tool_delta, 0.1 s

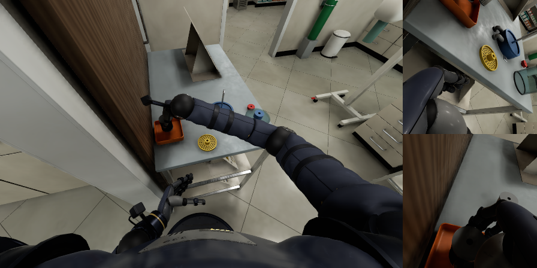R -153 482 408, -40 92 -4, -9 0 100, 44, tips 15 17 124, 21 76 125, 4 77 125, -13 70 122, -28 72 109. L -21 517 137, 93 17 33, 37 -43 -82, 96, tips 15 12 123, 21 -106 124, 4 -106 125, -13 -107 122, -28 -104 102. Camera 572, 0 82 57, 100 0 0

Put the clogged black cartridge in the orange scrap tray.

R497500507500500500485t501517497i499489498m500494499r500500500l500500500 L500500500
